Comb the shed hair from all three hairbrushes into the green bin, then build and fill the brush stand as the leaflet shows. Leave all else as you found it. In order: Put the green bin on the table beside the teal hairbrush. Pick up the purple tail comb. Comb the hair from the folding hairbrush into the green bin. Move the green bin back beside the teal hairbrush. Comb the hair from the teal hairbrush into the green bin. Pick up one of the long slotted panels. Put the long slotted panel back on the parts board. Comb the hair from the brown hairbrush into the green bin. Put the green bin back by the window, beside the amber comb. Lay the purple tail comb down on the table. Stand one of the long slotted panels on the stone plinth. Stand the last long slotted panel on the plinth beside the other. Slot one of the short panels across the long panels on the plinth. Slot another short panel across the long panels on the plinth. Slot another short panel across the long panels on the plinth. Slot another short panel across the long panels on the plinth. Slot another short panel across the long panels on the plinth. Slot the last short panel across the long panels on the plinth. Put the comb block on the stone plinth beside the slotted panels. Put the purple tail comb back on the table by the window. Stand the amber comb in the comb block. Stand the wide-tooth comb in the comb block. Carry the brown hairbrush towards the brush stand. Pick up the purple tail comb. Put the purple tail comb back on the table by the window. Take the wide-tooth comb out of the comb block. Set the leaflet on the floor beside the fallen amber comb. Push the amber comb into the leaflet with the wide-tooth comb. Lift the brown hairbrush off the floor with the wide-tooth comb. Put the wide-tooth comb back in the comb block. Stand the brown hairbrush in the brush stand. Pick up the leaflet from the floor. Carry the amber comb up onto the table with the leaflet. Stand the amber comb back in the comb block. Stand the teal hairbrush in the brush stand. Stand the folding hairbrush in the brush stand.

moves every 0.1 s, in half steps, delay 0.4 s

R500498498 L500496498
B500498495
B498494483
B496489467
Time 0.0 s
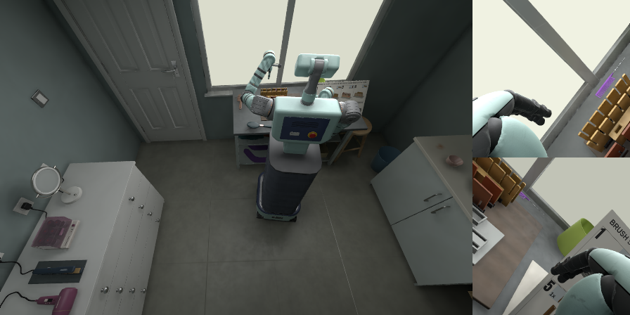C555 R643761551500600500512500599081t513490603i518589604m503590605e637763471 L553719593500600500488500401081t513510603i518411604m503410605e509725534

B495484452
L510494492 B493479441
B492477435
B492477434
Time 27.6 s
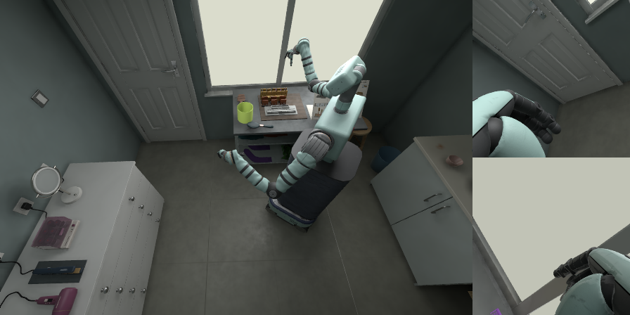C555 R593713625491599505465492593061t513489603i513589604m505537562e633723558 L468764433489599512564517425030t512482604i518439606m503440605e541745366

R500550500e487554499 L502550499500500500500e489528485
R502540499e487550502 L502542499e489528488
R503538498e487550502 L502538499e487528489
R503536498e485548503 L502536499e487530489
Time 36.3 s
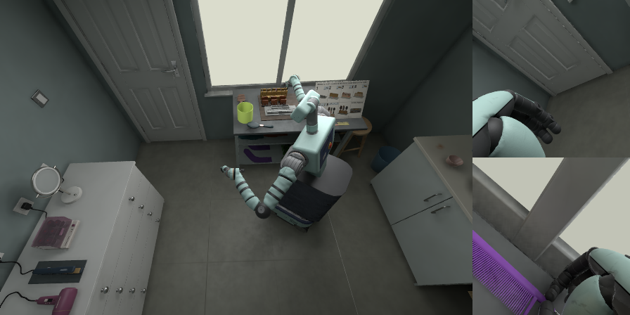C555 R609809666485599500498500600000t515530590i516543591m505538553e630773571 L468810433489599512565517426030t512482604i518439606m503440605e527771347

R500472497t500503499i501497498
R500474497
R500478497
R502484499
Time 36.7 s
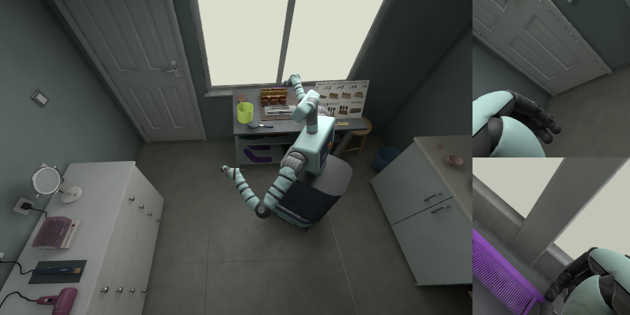C555 R609804666485599500498500600000t515530590i516543592m505537554e630772571 L468810433489599512565517426030t512482604i518439606m503440605e527771347

R503490498
hold
hold
hold
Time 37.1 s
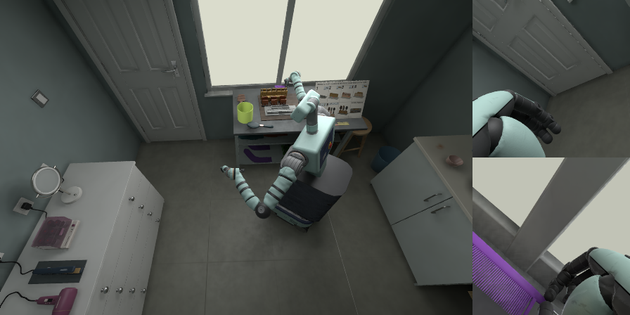C555 R609800666485599500498500600000t515529591i517543591m505537556e629771572 L468810433489599512565517426030t512482604i518439606m503440605e527771347

R498488494501496502500 L509490506502506499500
R495478489503492500500 L519480516505512496500
R488466484504484502500 L531466529510520493500
R485456479505478504500 L543454543513528491500
R482446476508474504500 L551450557519534492500
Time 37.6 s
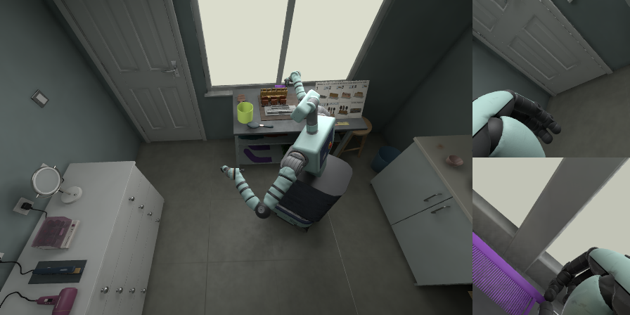C555 R609799666485599500498500600000t515529591i517543591m505537556e629771572 L468810433489599512565517426030t512482604i518439606m503440605e527771347

R481438474509470506500 L558450567525534494500e485514521
R479436471509468506500t500504498 L560454573529532496500e490536527
R479436471509470506500t500505497i500496498 L559458575533532498500e491548536
R478436474508470504500t501505497m500500499 L561460577534530500500e492554543
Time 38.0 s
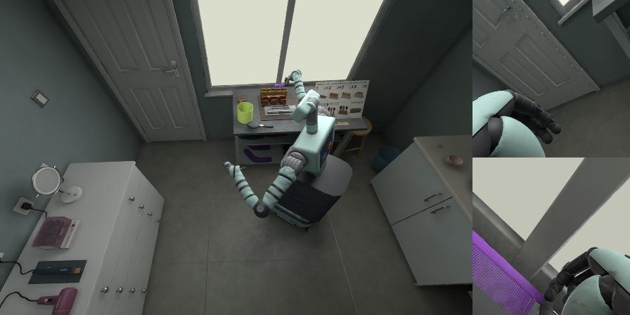C555 R606793663483599501487497599000t515529591i517543591m505537556e629773571 L474804439495598519554519418030t512482604i518439606m503440605e524767347

R478436474508468504500t501506498m500500498 L560462580534530500500
R478440469508468504500 L560462580534530500500
R475446466508470504500m500501498 L560462580536530501500
R472456461505472504500t501505497i501495497 L560462580536530501500
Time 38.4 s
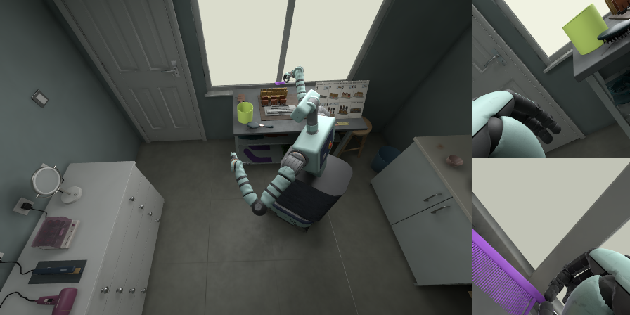C555 R602780658479598505466488593000t515530590i516543591m505537556e628773571 L487794456505592539534535413030t512482604i518439606m503440605e522772352

R467468455502472503500 L560462580534528500500
R463480448501474502500 L560462580534528500500
R460488445500474500500 L560462580534530500500
R459490443497474500500 L560462580534530500500
